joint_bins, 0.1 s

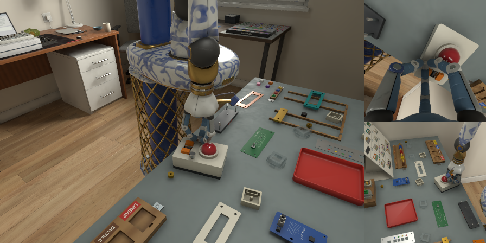R joints 38 37 3 133 -11 11 40, 324 -184 69, -1 0 -100, 44 -90 0, 12, tips 0 -13 146, 12 7 146, -13 7 146. Torso joints 584. Base. Camera 709 -555 480, -65 52 -56, 63 78 -2

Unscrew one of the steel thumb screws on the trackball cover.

133 129 134 127 108 132 100 0 128 128 128 128 128 128 128 128 128 128 128 128 128
